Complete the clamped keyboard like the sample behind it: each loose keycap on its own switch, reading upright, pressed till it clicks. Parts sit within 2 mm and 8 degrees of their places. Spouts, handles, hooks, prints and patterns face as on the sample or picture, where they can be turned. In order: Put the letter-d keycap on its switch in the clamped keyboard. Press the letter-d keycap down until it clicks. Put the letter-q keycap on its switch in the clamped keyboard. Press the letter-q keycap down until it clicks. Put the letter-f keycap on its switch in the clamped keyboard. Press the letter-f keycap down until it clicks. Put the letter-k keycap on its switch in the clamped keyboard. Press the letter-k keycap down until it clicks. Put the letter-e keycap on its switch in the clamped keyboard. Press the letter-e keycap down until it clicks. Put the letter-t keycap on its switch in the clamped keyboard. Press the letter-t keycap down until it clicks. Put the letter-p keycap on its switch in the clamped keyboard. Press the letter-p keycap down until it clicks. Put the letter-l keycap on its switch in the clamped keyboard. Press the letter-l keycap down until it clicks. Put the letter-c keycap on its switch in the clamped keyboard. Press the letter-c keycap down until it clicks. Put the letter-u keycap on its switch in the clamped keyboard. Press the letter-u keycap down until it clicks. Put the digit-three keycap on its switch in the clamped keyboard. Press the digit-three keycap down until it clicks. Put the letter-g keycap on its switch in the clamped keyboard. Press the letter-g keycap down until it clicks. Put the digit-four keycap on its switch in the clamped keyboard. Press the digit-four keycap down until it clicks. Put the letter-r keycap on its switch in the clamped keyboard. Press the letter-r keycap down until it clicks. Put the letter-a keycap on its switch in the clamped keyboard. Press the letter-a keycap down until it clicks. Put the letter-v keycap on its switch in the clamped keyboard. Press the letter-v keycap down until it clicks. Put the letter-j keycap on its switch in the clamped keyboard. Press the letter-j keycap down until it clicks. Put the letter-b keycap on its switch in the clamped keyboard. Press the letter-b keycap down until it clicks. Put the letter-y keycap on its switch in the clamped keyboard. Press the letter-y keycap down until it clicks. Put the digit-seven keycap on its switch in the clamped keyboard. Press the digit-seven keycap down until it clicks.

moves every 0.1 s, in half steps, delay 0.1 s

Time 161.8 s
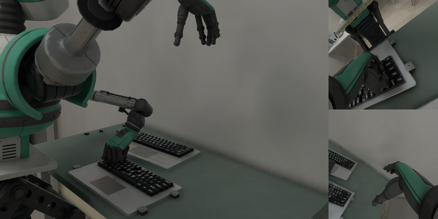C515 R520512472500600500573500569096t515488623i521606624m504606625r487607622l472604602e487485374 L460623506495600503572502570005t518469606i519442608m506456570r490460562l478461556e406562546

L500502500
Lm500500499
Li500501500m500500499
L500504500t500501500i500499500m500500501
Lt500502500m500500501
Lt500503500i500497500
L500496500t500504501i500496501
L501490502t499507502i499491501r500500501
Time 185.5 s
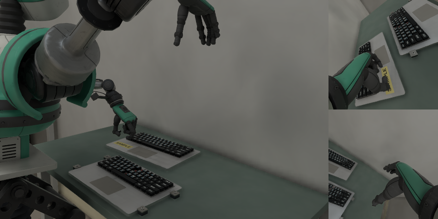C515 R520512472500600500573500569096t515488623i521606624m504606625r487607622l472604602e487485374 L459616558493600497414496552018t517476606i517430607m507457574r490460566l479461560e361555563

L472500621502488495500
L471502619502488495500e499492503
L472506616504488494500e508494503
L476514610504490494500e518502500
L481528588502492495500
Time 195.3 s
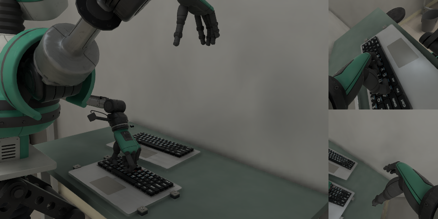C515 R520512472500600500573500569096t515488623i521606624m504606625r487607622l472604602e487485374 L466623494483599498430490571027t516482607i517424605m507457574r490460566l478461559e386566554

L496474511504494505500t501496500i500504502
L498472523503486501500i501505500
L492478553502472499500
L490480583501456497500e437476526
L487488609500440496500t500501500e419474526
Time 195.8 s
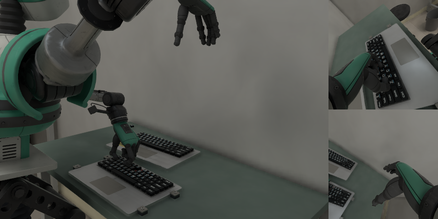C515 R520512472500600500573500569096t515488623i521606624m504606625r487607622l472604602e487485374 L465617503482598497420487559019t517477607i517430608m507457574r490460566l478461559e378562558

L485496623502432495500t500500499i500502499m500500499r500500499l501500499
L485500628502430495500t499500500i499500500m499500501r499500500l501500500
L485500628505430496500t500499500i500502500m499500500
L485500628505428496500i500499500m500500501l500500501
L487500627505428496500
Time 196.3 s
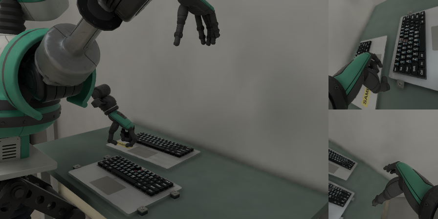C515 R520512472500600500573500569096t515488623i521606624m504606625r487607622l472604602e487485374 L461616536491599490400491500018t517476606i517431608m506457574r490460566l479461559e358557561

L485500628505430497500i500499500
L485500628506430499500
L486500625508428498500
L487500627508428498500e505498502
L487500627507428501500e520500504
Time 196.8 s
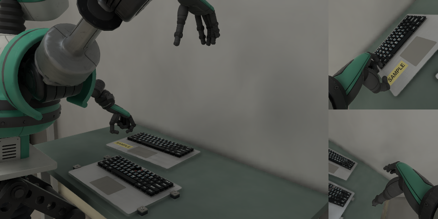C515 R520512472500600500573500569096t515488623i521606624m504606625r487607622l472604602e487485374 L457616570500600492422495438018t517476606i517430608m506457574r490460566l479461560e353556561

L487500627507428501500e532506502
L488502626507428501500e546510502
L488502626506428504500
L488506622506430504500
L491512614506436504500
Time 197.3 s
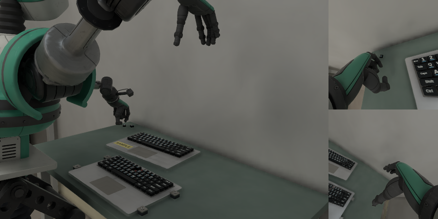C515 R520512472500600500573500569096t515488623i521606624m504606625r487607622l472604602e487485374 L454616605502600498477498403018t517476606i517430608m506457574r490460566l479461560e366558561

L493526590504448505500
L497540562504462505500
L498540532504480503500
L502528513503492501500
L501514502
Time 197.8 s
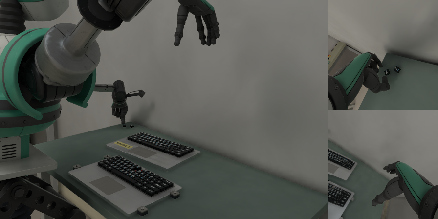C515 R521512472500600500573500569096t515488623i521606624m504606625r487607622l472604602e487485374 L452624624499600501513501401018t517476606i517430608m506457574r490460566l479461560e380561559

hold
hold
hold
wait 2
L502506499500502500500t500495500i500505500
L503510501
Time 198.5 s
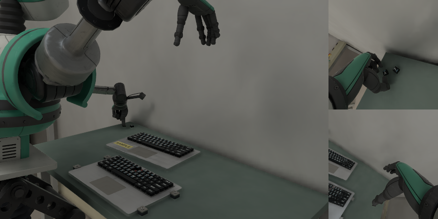C515 R520512472500600500573500569096t515488623i521606624m504606625r487607622l472604602e487485374 L452625624499600502514502401018t517476606i517431608m506457574r490460566l479461560e381561559

L501510502i501505500
Li501505500
Lt501499500i501505500
Lt500498500i500505500
Lt500497500i500505500
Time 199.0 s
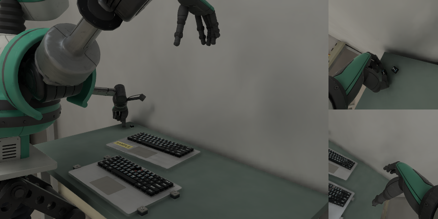C515 R520512472500600500573500569096t515488623i521606624m504606625r487607622l472604602e487485374 L452627624499600502513502401008t517471606i518439608m506457574r490460566l479461560e381561558

L500500500t500496500i500505500
Lt500496500i500505500
Lt500499499i500502499
L500500500m500500498r500500498l500500498
L501488497498502501500m500500497r500500497
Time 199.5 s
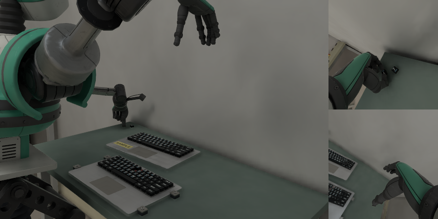C515 R520512472500600500573500569096t515488623i521606624m504606625r487607622l472604602e487485374 L452627624499600502513502401005t517469607i518442609m506457574r490460566l479461560e381561558

L502472490500508500500m500500497l501500497
L506454471500528500500m500500497r500499498e452484517
L509448446500550500500e431480518
L514460424500568500500e421482512
L518480409500582500500e423486507
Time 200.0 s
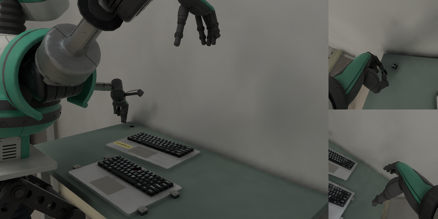C515 R520512472500600500573500569096t515488623i521606624m504606625r487607622l472604602e487485374 L454617616500600502487502401005t517469607i518442608m507457570r490459563l479461556e368558561

L519496402498588501500e432486502
L520500401498590501500e445486500
L520500401497590499500e458484501
L520500399497588499500
L520498401499588498500
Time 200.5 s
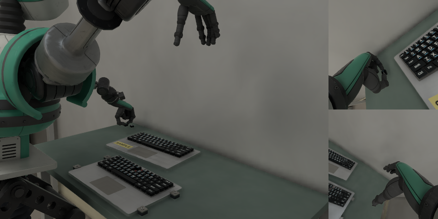C515 R520512472500600500573500569096t515488623i521606624m504606625r487607622l472604602e487485374 L459616590500600501419501441005t517469607i518442608m507457570r490459563l479461556e355554562

L521498403499590498500
L520498405497590499500
L521500403497590499500
L523500402500588500500
L523498402500588500500
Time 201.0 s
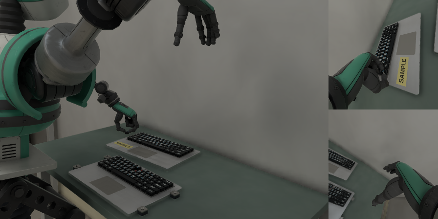C515 R520512472500600500573500569096t515488623i521606624m504606625r487607622l472604602e487485374 L464616563501600500402501519005t517469607i518442608m507457570r490459563l479461556e359555562

L522498400497590499500
L521498403497590499500e575516494
L521500403498588501500e584512490
L521500403500588500500e592512484
L520500401500588500500e599510474
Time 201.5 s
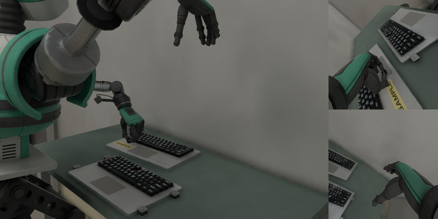C515 R520512472500600500573500569096t515488623i521606624m504606625r487607622l472604602e487485374 L470616537500600499447501585005t517469607i518442608m507457570r490459563l479461556e380559560

L521498403500588500500e603506465
L521498403500588500500e608500456
L519500404500586500500e608496447
L520500405500584500500
L518502409500582500500
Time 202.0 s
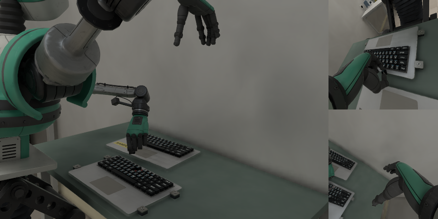C515 R520512472500600500573500569096t515488623i521606624m504606625r487607622l472604602e487485374 L476616511500600498526502597005t517469607i518442608m507457570r490459563l479461556e408559547

L515508421500570500500
L512514438500556500500
L507518461500536500500e542490455
L504518480500518500500e523490475
L502510495
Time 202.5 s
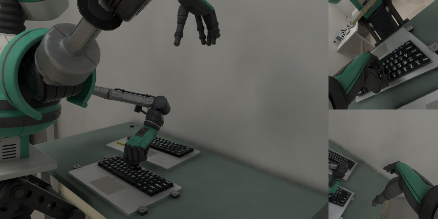C515 R521512472500600500573500569096t515488623i521606624m504606625r487607622l472604602e487485374 L479619494498600498571502571005t517469607i518442608m507457570r490459563l479461556e423557533

L499504498500502500500
hold
hold
L499504498503498501500
L499508498504496503500
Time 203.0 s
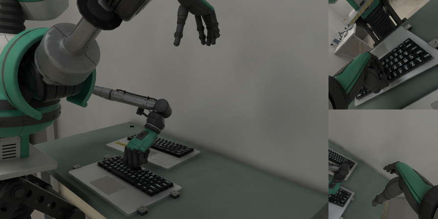C515 R520512472500600500573500569096t515488623i521606624m504606625r487607622l472604602e487485374 L479620494498600499572502569005t517469607i518442608m507457570r490459563l479461556e423557532

L497510499502498504500
L498512501
hold
L500502500
hold
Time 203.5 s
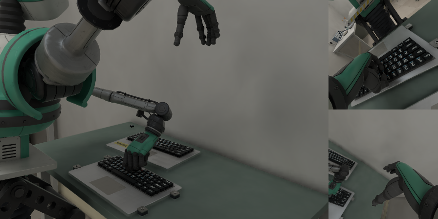C515 R520512472500600500573500569096t515488623i521606624m504606625r487607622l472604602e487485374 L479622494497600500571502570005t517469606i518442608m507457570r490459563l479461556e423558531

hold
L500504500i500501500r500500499
Lt499500500i500501500r500500499
Lt500501500i500499500r500500501
Lt500502500i500498500r500500501
L500498500t500503500i499497500
L501490502502500499500t500504501i499496501
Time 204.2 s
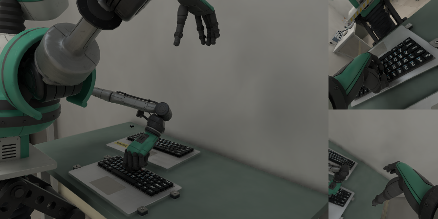C515 R520512472500600500573500569096t515488623i521606624m504606625r487607622l472604602e487485374 L479623494497600500571502570007t517470606i518440607m507457570r490459563l479461556e423558531

L512488510505500497500t499509501i498489500m500500502r500500501l500500501
L520490519510500497500t498511502i498485500r500500502l500500502
L525492523512500497500t499511502i498486500m500500503
L526496521512500497500t500505500i499492500m500500503r500500502l500500502
L516498514t500502499
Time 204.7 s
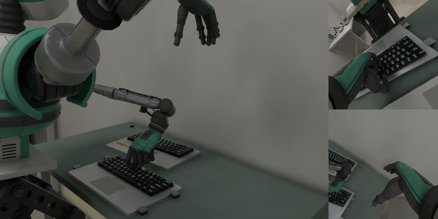C515 R520512472500600500573500569096t515488623i521606624m504606625r487607622l472604602e487485374 L484620499499600508571495570029t516484608i516423608m507457573r490459565l479461558e427554528

hold
hold
hold
L502506504513500498500
L505512506521498498500
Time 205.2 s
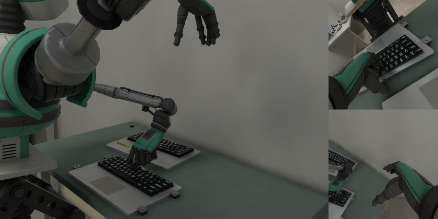C515 R520512472500600500573500569096t515488623i521606624m504606625r487607622l472604602e487485374 L484621500500599512571492570029t516484607i516423608m507457574r490459566l479461559e427554527

L505526506517498498500
L504538505
L503536505
hold
Li498496507
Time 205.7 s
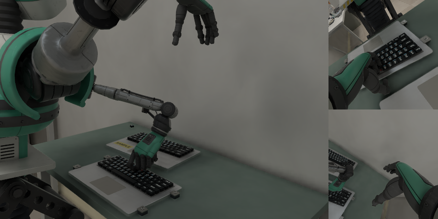C515 R519512472500600500573500569096t515488623i521606624m504606625r487607622l472604602e487485374 L485623500499598518571488570028t516484607i517426602m507457574r490459566l479461559e429554524

Li498496508
L504524507t501496499i498498507
L501504506t501494499i499501506
L498482505505498497500i499502505e493486526
L498474510504492498500i500503502
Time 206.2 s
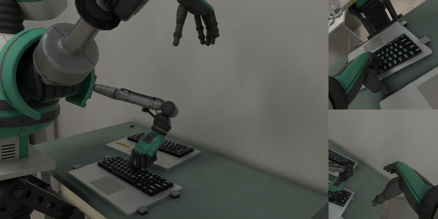C515 R520513472500600500573500569096t515488623i521606624m504606625r487607622l472604602e487486374 L485621500498598519570488570023t517479606i516426608m507457574r490459566l479461559e428553526

L498472519502482499500t500498500i500505500
L493476537502462499500
L492480555501440502500t500503500i500501500
L489488572499424503500t500501500i500502500m500500498r500500498l500500499
L487496582497416504500t500501500i500501500m499500500r500501500l501500500e436506569
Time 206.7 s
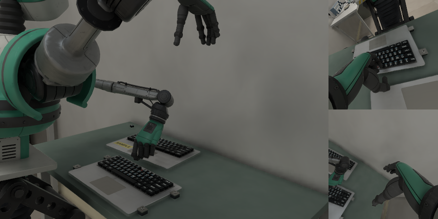C515 R520512472500600500573500569096t515488623i521606624m504606625r487607622l472604602e487485374 L483616512490598517535487593020t517479606i517430608m507457574r490459565l478461559e420553539

L487500587497412504500t500498500i500502500m500500499r500500499l500500499e429504568
L487500587496412502500i500499500m500500501r500500501l500500501e424506562
L484500586496412502500i500501500e418508556
L484498586496412502500t501499500i500499500e415506549
L484500586496412500500e415504544
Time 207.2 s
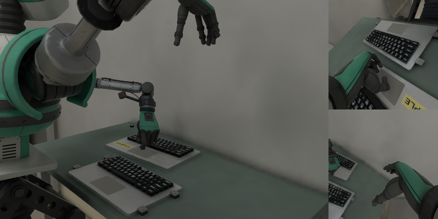C515 R520512472500600500573500569096t515488623i521606624m504606625r487607622l472604602e487485374 L479616535479598501456490589018t517476606i517431608m506457574r490460566l478461560e399554555

L485500588496412500500t500499500
L482500587496412500500
L481500585495412498500
L481500585495412498500
L481500585496412497500e427484516
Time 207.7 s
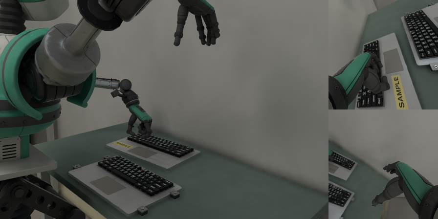C515 R520512472500600500573500569096t515488623i521606624m504606625r487607622l472604602e487485374 L474616557487597481404493528017t517475606i517430608m506457574r490460566l478461560e377554562

L481500585498412496500e435478512
L481500583498412496500e444480508
L480500581498410496500
L480500581498410496500
L482500582497412495500
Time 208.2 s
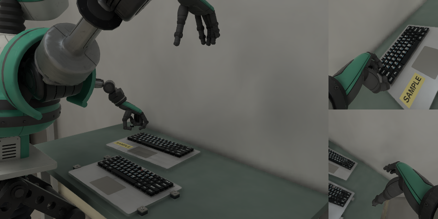C515 R520512472500600500573500569096t515488623i521606624m504606625r487607622l472604602e487485374 L470616580509597478414496449017t517475606i517430608m506457574r490460566l478461560e363550564

L482500582500412496500
L482502580501410497500
L483502579503410496500
L483500579503410496500e538514497
L485500579504410498500e554512496
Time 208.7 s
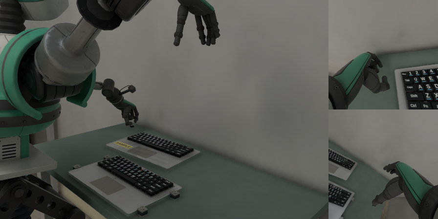C515 R520512472500600500573500569096t515488623i521606624m504606625r487607622l472604602e487485374 L466616602526596493479499402017t517475606i517430608m506457574r490460566l478461560e365553563

L487506578504410498500e570514492
L487516573504414500500
L490528561503428501500
L493538544503446501500
L494538523501466502500
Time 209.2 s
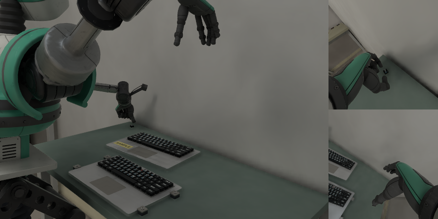C515 R521512472500600500573500569096t515488623i521606624m504606625r487607622l472604602e487485374 L463621621526596514545501411017t517475606i517430608m506457574r490460566l478461560e384557559

L495528509501484502500
L498516501
hold
hold
hold
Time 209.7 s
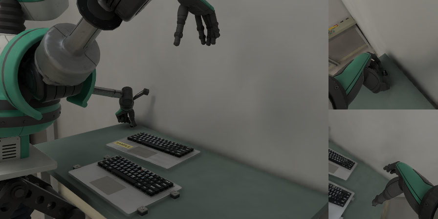C515 R520512472500600500573500569096t515488623i521606624m504606625r487607622l472604602e487485374 L462625622524596516552502414017t517475606i517430608m506457574r490460566l478461560e388559558

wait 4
L500504500t501495500i501505500
L500508500
L498508501i500505500
L498504501t500498500i500505500
Li500505500
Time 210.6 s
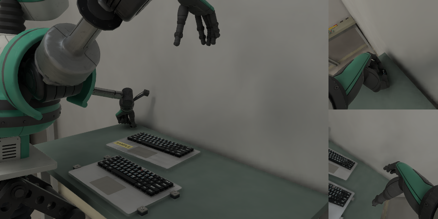C515 R520512472500600500573500569096t515488623i521606624m504606625r487607622l472604602e487485374 L462627622524596516551502414010t518471606i518436608m506457574r490460566l478461560e389559557

Lt500499500i501505500
Lt500497500i501505500
Lt500496500i501505500
Lt500496500i500505500
Lt500499499i500502499
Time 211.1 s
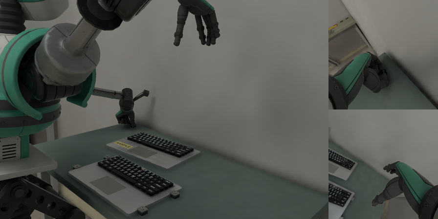C515 R520512472500600500573500569096t515488623i521606624m504606625r487607622l472604602e487485374 L462627622524596516551502414004t517468607i519442609m506457574r490460566l478461560e389559557

L500500500i500502498m500500498r500500498l501500498
L501488497m500500497r500500497
L502472490500504500500l501500497
L506456466500512500500m500500497r500499498
L511450437500520500500e456484519
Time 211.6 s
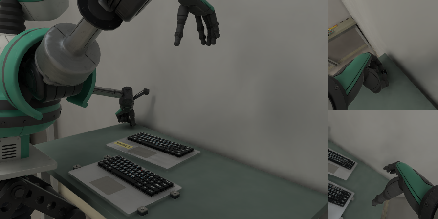C515 R521512472500600500573500569096t515488623i521606624m504606625r487607622l472604602e487485374 L462623621524596516550502413005t518469607i518442608m506457571r490460563l479461557e385558559

L514462406500528500500e452488517
L518480387500534500500e455498509
L521494376498538501500e466504503
L522500373498540501500e476506501
L523502375498540501500e484508499
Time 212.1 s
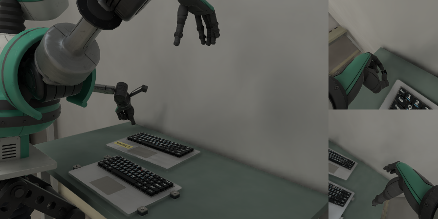C515 R520512472500600500573500569096t515488623i521606624m504606625r487607622l472604602e487485374 L467616593528596508523502403005t518468607i518442608m506457569r490459562l479461556e374557561

L523502375498540501500e492508497
L521500374500540500500e500508496
L521500376500538500500e506510495
L523500375497538499500e514512493
L523500375497540499500e521514492
